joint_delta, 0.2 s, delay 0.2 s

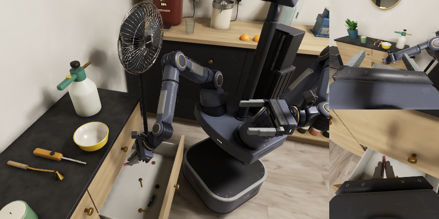R joints -20 60 10 80 93 -50 97, 647 -18 325, 64 -20 -74, -26 -96 4, 11. L joints 16 -33 -17 124 65 62 82, 336 266 678, 82 -57 -7, -56 -82 5, 110. Torso joints 284. Camera 797 553 1110, -38 -66 -64, -87 50 0

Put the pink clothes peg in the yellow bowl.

R523382563505602457331489 L500500501500500499500500
